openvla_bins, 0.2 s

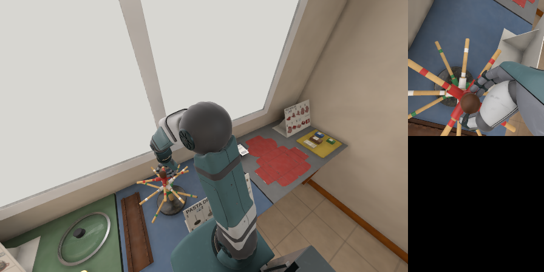R -216 197 723, -59 66 46, 79 36 49, 44, tips 15 17 124, 24 76 125, 7 76 125. Base. Camera 966, 0 -74 -67

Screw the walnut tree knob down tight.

127 127 129 129 73 77 116 128 128 128 128 128 128 128 128 128 128 128 128
